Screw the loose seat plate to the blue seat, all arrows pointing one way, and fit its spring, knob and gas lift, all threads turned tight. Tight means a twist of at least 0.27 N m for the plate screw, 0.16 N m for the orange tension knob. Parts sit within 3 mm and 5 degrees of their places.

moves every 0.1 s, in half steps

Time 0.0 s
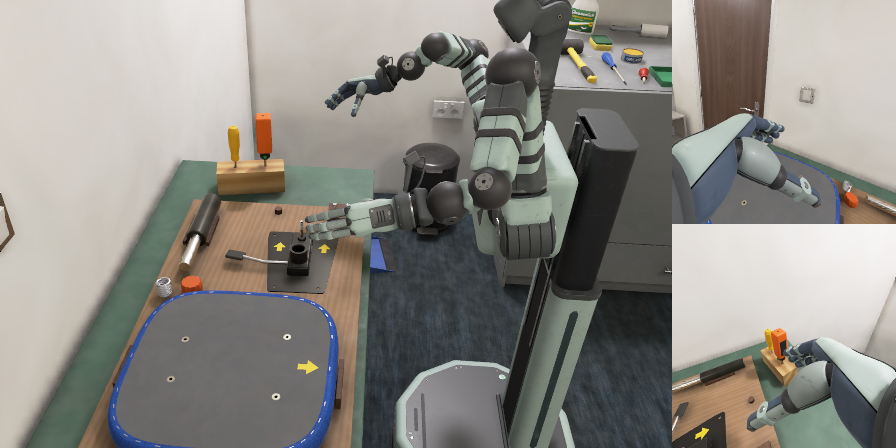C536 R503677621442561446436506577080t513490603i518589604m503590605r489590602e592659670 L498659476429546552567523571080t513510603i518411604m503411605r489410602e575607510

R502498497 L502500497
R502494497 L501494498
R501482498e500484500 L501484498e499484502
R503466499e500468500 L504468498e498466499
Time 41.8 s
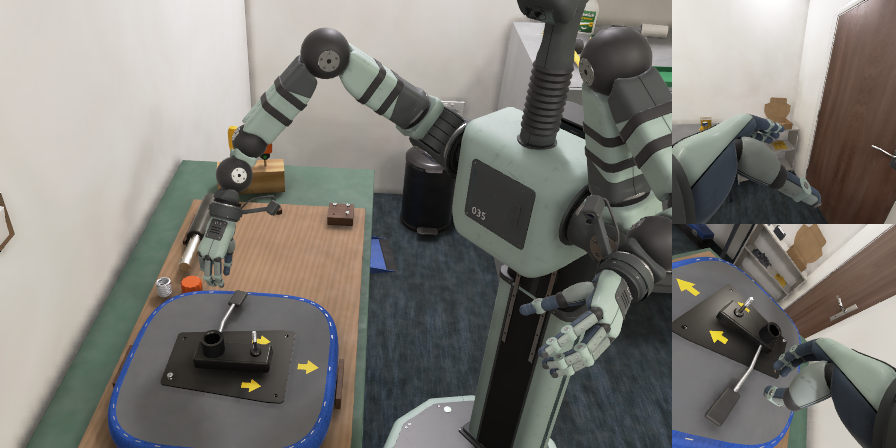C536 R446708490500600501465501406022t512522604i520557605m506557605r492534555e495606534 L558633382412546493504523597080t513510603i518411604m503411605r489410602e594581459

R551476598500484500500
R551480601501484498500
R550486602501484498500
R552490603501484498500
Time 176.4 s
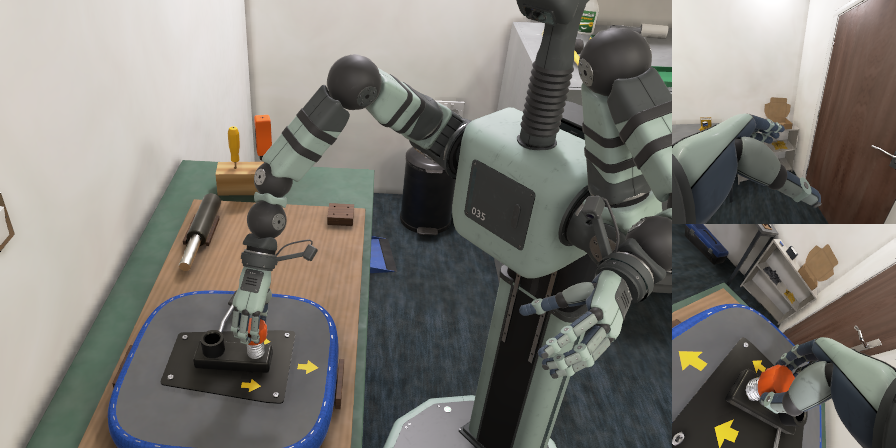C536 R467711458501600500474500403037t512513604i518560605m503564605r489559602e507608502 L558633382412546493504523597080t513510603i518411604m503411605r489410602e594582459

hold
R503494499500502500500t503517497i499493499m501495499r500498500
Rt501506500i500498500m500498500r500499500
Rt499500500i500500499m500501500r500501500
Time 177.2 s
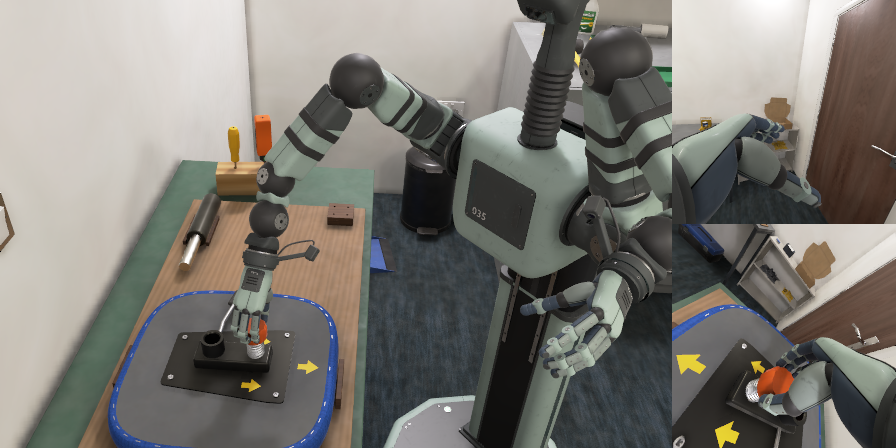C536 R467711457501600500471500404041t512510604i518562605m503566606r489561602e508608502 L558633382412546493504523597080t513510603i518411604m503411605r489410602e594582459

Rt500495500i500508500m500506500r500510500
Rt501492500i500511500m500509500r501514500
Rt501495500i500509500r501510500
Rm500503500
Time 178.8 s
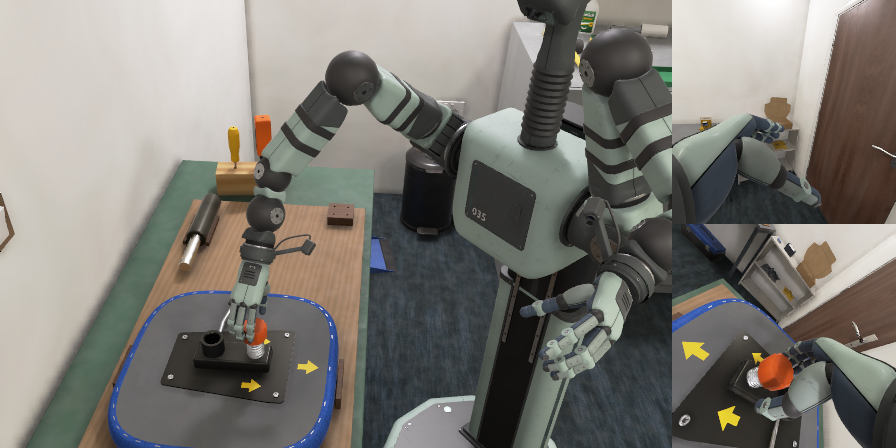C536 R464711462500600500472500404061t513504604i519580605m503576606r490574602e506607505 L558633382412547493504523597080t513510603i518411604m503411605r489410602e594582459

R467498485i498496500m500496499r500501500
R479498441i498493500m500499499r500501500
R506498447i499497500
R533498476m500501500
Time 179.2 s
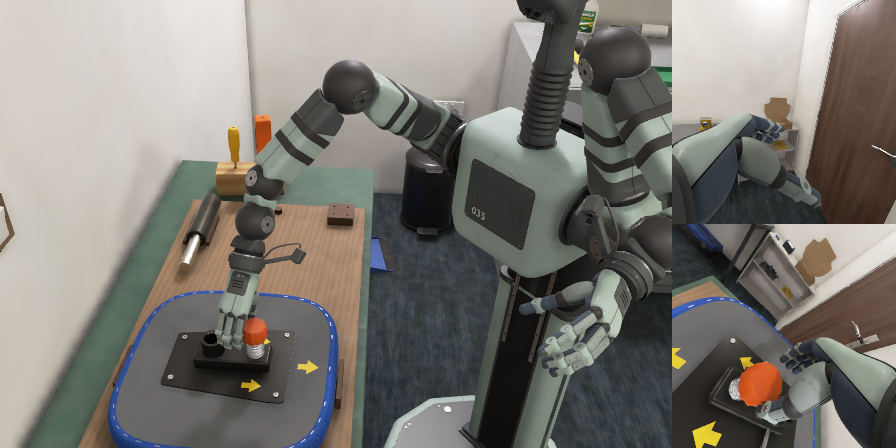C536 R462711455500600501471501404061t509500604i517574605m503574605r489575602e505611502 L558633382412546493504523597080t513510603i518411604m503411605r489410602e594582459

R544498484i500501500
R546498480t505505501
R557498511497500501500t506507501
R562500548t504508500
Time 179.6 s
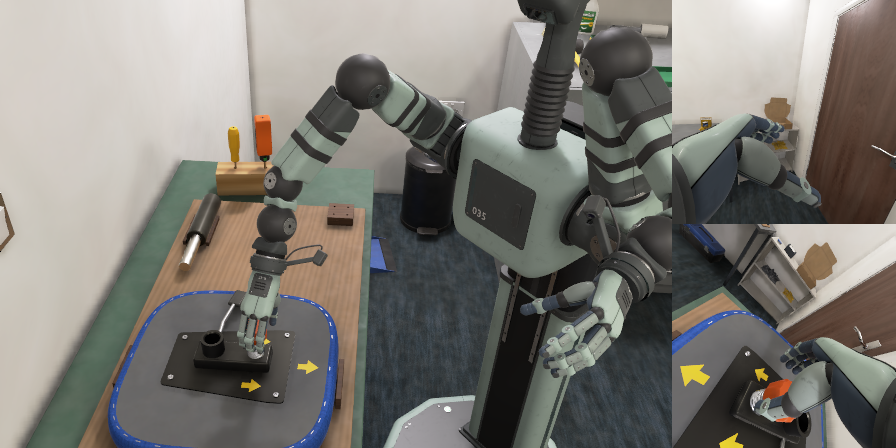C536 R473711456500600500471500404058t513504605i517575605m503575605r489575602e510607500 L558633382412546493504523597080t513510603i518411604m503411605r489410602e594582459

R529498548t501502500
R485498523t499499500
R452500514
R442500519
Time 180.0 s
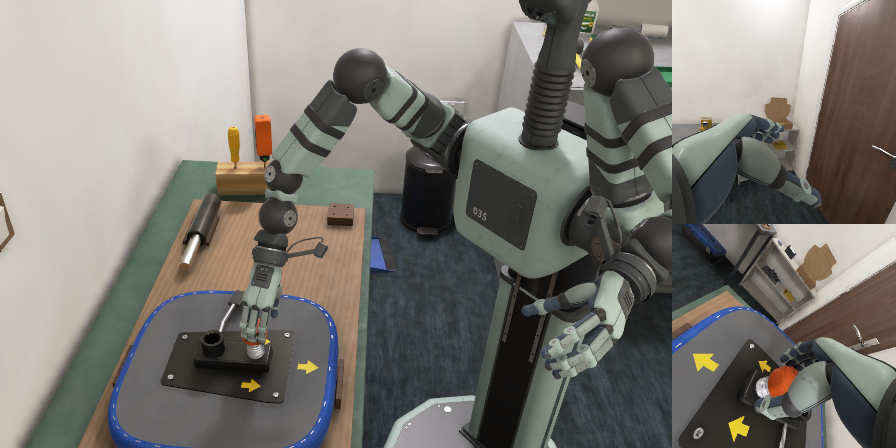C536 R469711460500600500472500404058t513504604i517575605m504577605r490577602e509606503 L558633382412546493504523597080t513510603i518411604m503411605r489410602e594582459

R448500528r499496500
R459500526m500496500
R468498484i500496501r500499500
R479498441i500493501r500501500
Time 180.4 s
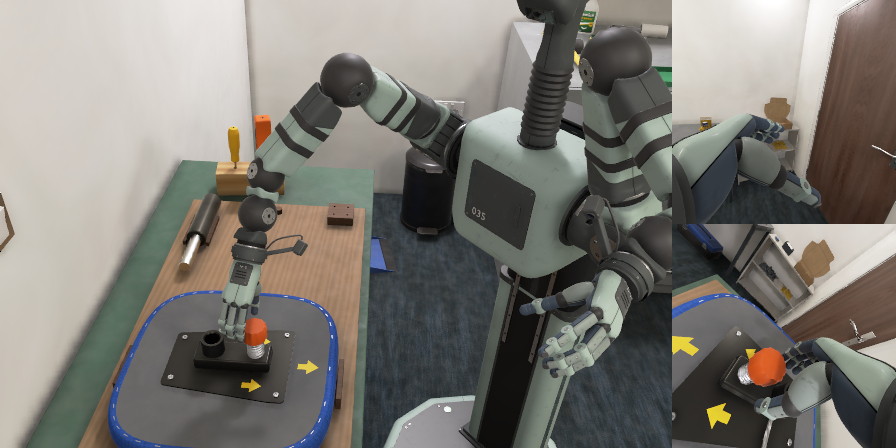C536 R461711459500600500472500404058t513504604i518576605m504574605r489574602e504609506 L558633383412546493504523597080t513510603i518411604m503411605r489410602e594582459

R506498447m500500501r500501500
R531498478i500499500m500501500
R544498484i500501500
R546498480t504506501
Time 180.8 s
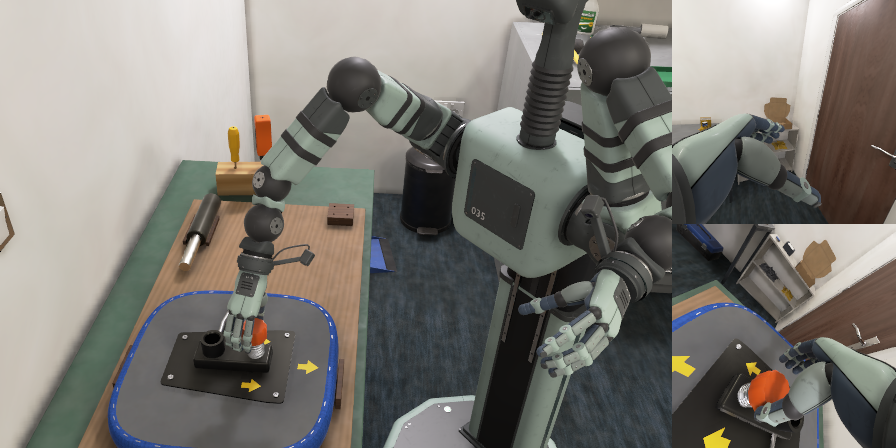C536 R466711454500600500471500404063t510498604i518574606m504575605r489575602e507609502 L558633383412546493504523597080t513510603i518411604m503411605r489410602e594582459

R560498511t505508501
R564500549t503508501
R529500548t501502500
R482498524t499499500
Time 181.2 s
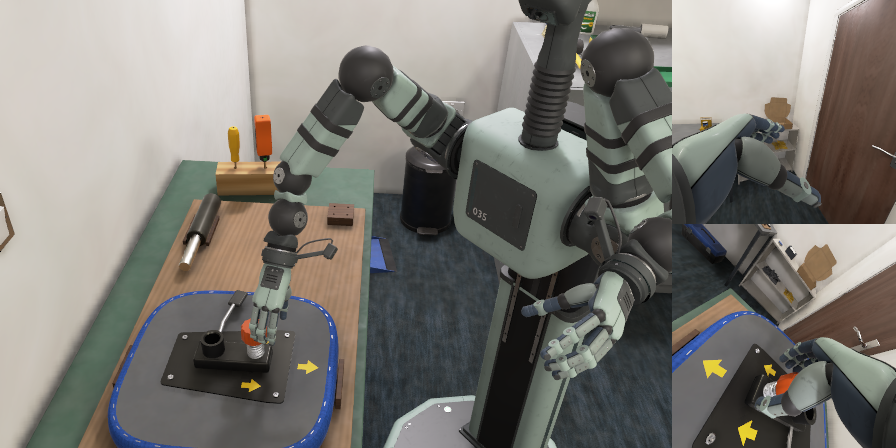C536 R475711459499600500471500404056t514506605i518574606m504575605r490576602e511605502 L558633382412546493504523597080t513510603i518411604m503411605r489410602e594582459

R452500514
R442500519r499497500
R448500528r499495500
R459500526m499496501r500498500
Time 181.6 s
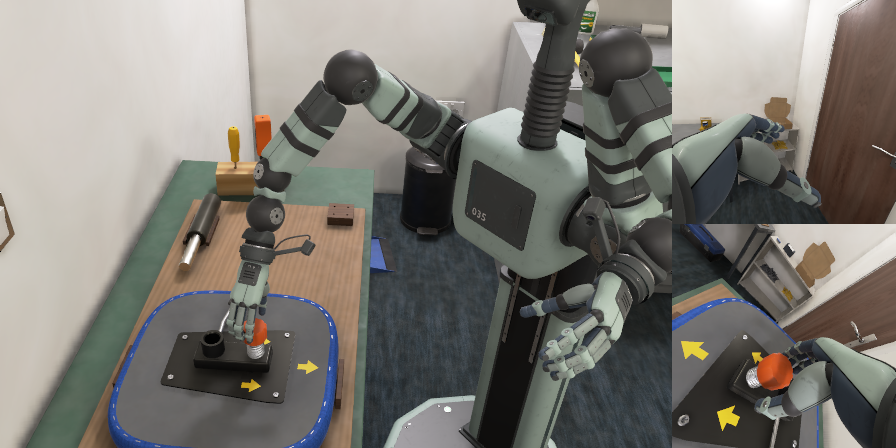C536 R464711462500600500472500404061t513505605i519580605m504577605r489575602e506607506 L558633382412547493504523597080t513510603i518411604m503411605r489410602e594582459

R469498482m499496500
R479498441i499493500m500499500r500501500
R506498447
R531498478i500499500
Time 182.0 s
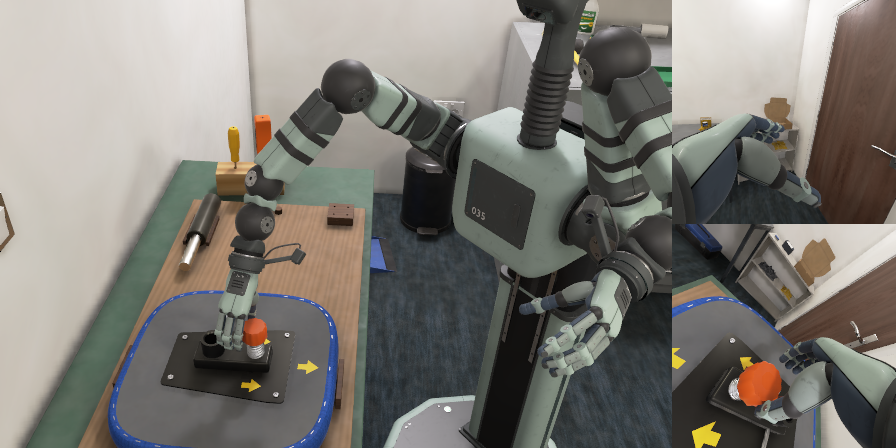C536 R461711455500600500471500404060t510501604i518573605m503574605r489575602e505611503 L558633383412546493504523597080t513510603i518411604m503411605r489410602e594582459

R544498484i500501500
R548498481t505506500
R559498512t506508501
R564500549t504508501
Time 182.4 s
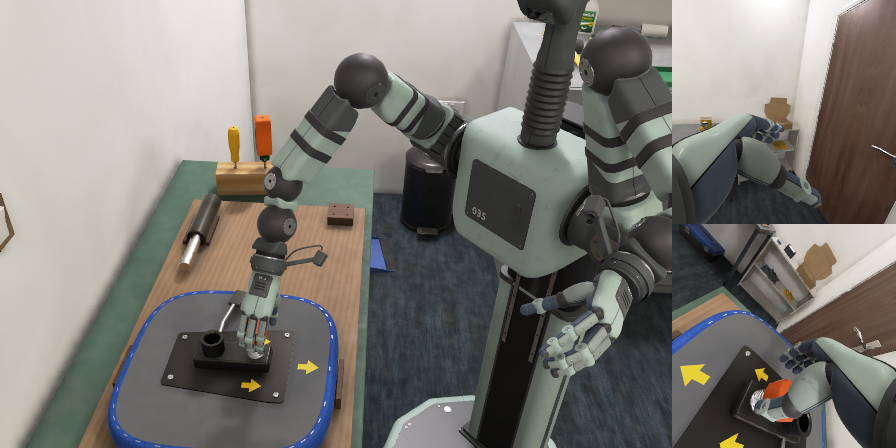C536 R473711456500600500471500404057t513504604i518574605m504574605r489575602e510607501 L558633382412546493504523597080t513510603i518411604m503411605r489410602e594582459

R529498548t501502500
R483498522t499499500
R451500513
R442500519r499497500
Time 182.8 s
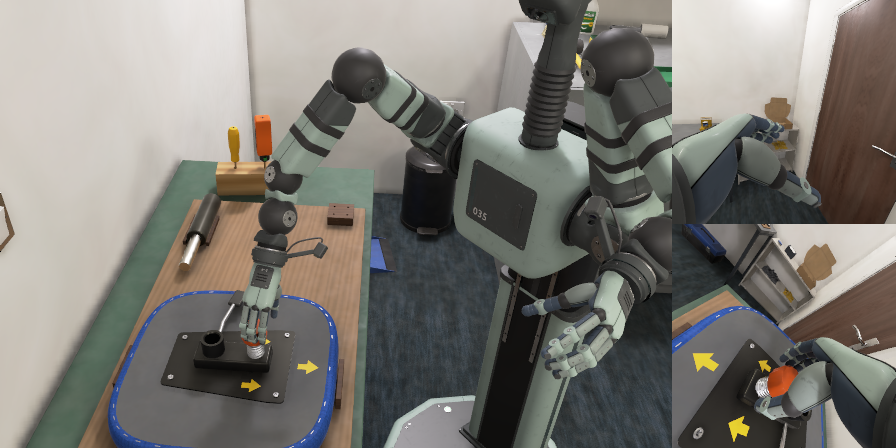C536 R469711460500600500472500404058t513504605i518574605m504577605r490577602e508606504 L558633382412546493504523597080t513510603i518411604m503411605r489410602e594582459

R448500528r499496501
R459500526
R469498485m499497500
R479498441i499493501r500501500
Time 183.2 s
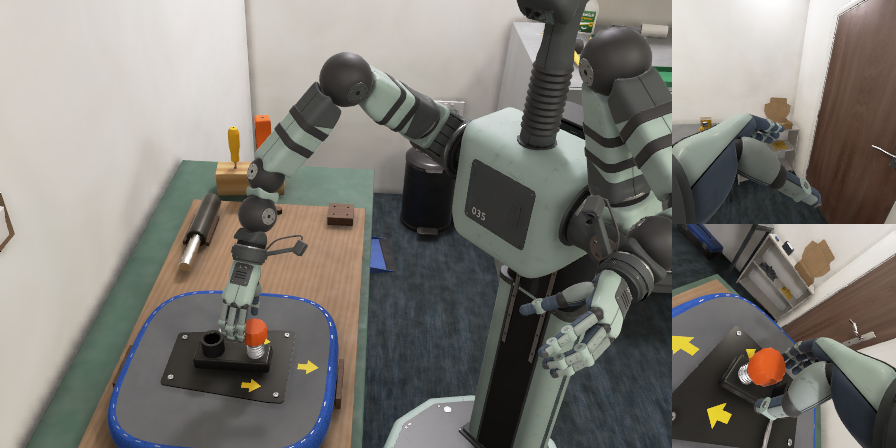C536 R462711461500600500471500404059t513504605i518577605m503575605r489574603e504609506 L558633382412546493504523597080t513510603i518411604m503411605r489410602e594582459

R507498445i499497501
R531498478
R544498484i500501500
R546498480t505506501
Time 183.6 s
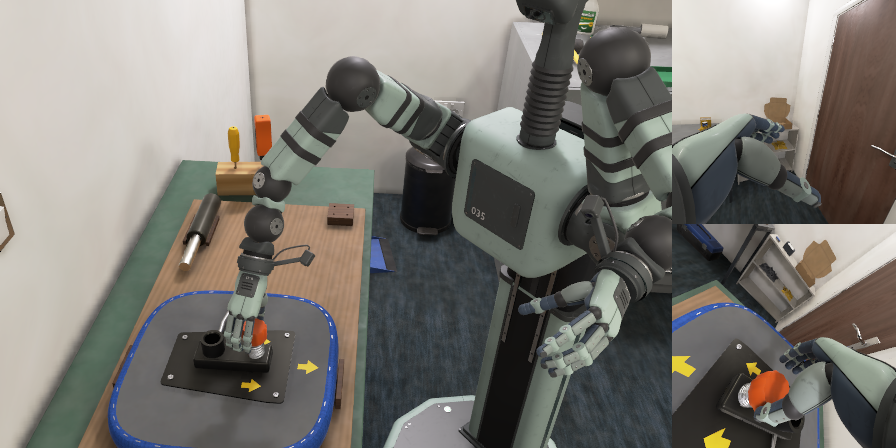C536 R466712454500600500471500404063t510498604i517574606m503574605r489575602e507609502 L558633383412546493504523597080t513510603i518411604m503411605r489410602e594582459

R557498511t505508501
R564500549t503508501
R529498548t500502500
R485498523t499499500
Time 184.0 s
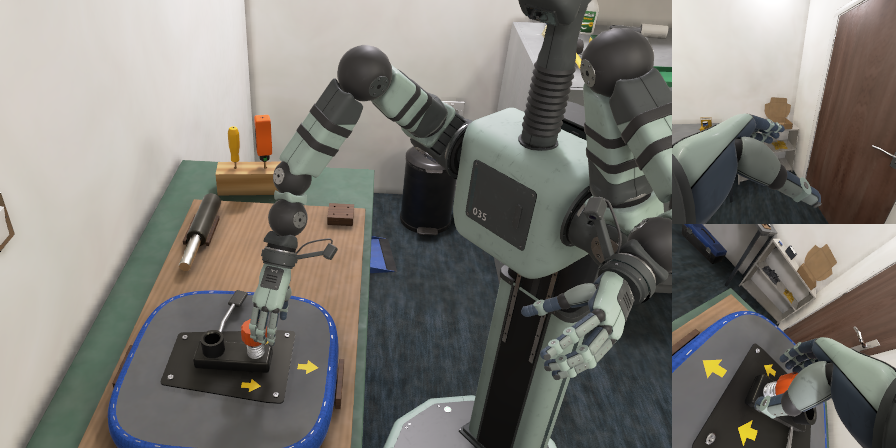C536 R475711459500600500471500404056t514506605i518575605m503574605r490576602e511604503 L558633382412546493504523597080t513510603i518411604m503411605r489410602e594582459

R452500514r500499500
R442500519r499497500
R446500527m500499500r499495500
R459500526r500498500
